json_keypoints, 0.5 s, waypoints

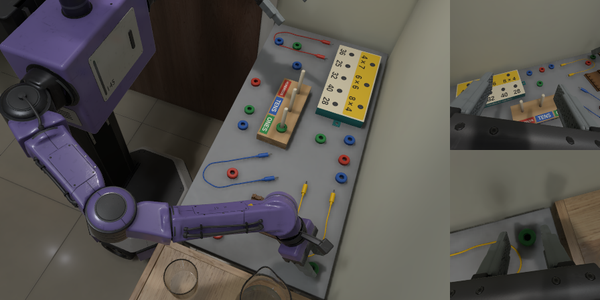R 741 -226 59, 56 -5 -83, -9 -100 0, 48. L 481 302 334, 84 -25 -48, -38 -91 -18, 94. Camera 630 -547 974, -19 49 -85, 93 38 1
{"right": {"points": [673.9, -220.2, 157.8, 744.4, -192.3, 58.8, 738.3, -259.8, 58.6]}, "left": {"points": [380.8, 332.3, 392.1, 459.9, 250.2, 324.0, 503.0, 353.7, 344.6]}}

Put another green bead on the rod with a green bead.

{"right": {"points": [683.2, -220.7, 120.8, 753.8, -192.9, 21.8, 747.7, -260.4, 21.6]}, "left": {"points": [380.9, 332.7, 391.9, 460.0, 250.5, 323.9, 503.1, 354.1, 344.4]}}
